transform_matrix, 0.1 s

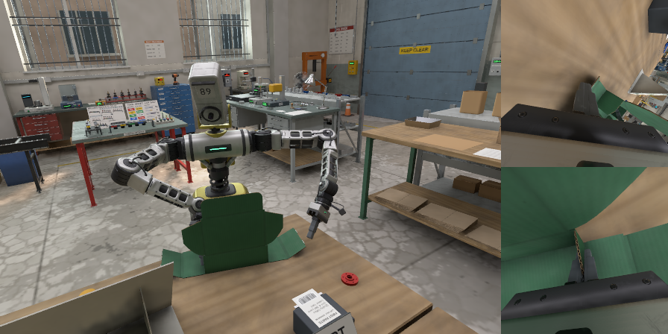R 464 -111 850, 56 1 -83, 2 -100 0, 2. L 435 312 873, 42 -53 -74, 44 -59 67, 0. Base. Camera 1390 -75 1541, -93 16 -34, 19 98 -5
right matrix: 0.827 0.022 0.561 0.464 0.019 -1.000 0.012 -0.111 0.561 0.001 -0.828 0.850; gripper: 0.002
left matrix: 0.795 0.442 0.416 0.435 0.607 -0.594 -0.529 0.312 0.013 0.672 -0.740 0.873; gripper: 0.000
base: 0.000 0.000 0.000

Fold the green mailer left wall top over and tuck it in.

right matrix: 0.824 0.022 0.566 0.464 0.019 -1.000 0.010 -0.112 0.566 0.002 -0.824 0.850; gripper: 0.000
left matrix: 0.800 0.427 0.422 0.437 0.600 -0.576 -0.555 0.298 0.007 0.697 -0.717 0.853
